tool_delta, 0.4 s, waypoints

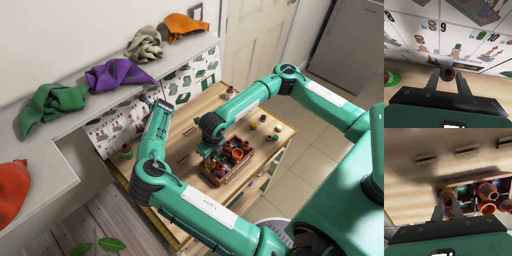R 50 841 508, 1 100 0, 74 -1 68, 21. L -213 858 719, -39 82 42, 73 0 68, 41. Base. Camera 953, -2 79 62, 100 3 0

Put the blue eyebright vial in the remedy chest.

R500500501500500500520 L500500500500500500471 B500500500
